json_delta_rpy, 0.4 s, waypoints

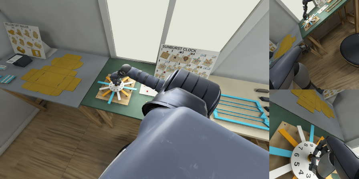R 511 -376 59, 0 0 -100, 100 8 0, 1, tips 18 34 106, 18 57 108, 7 45 63, -10 43 56, -22 42 51. L 284 399 232, 0 0 -100, -35 94 0, 96, tips 15 29 113, 21 -122 113, 4 -123 115, -12 -123 111, -29 -118 91. Base. Head -54 55. Camera 93 -58 699, 34 -46 -82, -81 -59 0

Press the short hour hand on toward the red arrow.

{"right": {"position": {"x": 0.1, "y": 0.0, "z": -4.1}, "rotation": {"roll": 0.0, "pitch": 0.0, "yaw": -0.6}, "grip": 0.00, "thumb": {"thumb_x": 4.1, "thumb_y": 25.0, "thumb_z": -17.0}, "index": {"index_x": 6.0, "index_y": -23.0, "index_z": -19.0}, "middle": {"middle_x": 0.0, "middle_y": 0.0, "middle_z": -0.1}, "ring": {"ring_x": -0.1, "ring_y": 0.3, "ring_z": -0.2}, "little": {"little_x": 0.4, "little_y": 0.0, "little_z": 0.0}}, "left": {"thumb": {"thumb_x": 0.1, "thumb_y": 0.2, "thumb_z": -0.2}, "index": {"index_x": 0.0, "index_y": -0.6, "index_z": -0.5}, "middle": {"middle_x": 0.0, "middle_y": 0.6, "middle_z": -0.4}, "ring": {"ring_x": 0.0, "ring_y": 0.0, "ring_z": 0.1}, "little": {"little_x": -0.4, "little_y": -1.7, "little_z": -1.3}}, "base": {"forward": 0.0, "left": -0.1, "turn_left": 0.0}, "head": {"pan": 0.1, "tilt": 0.0}}
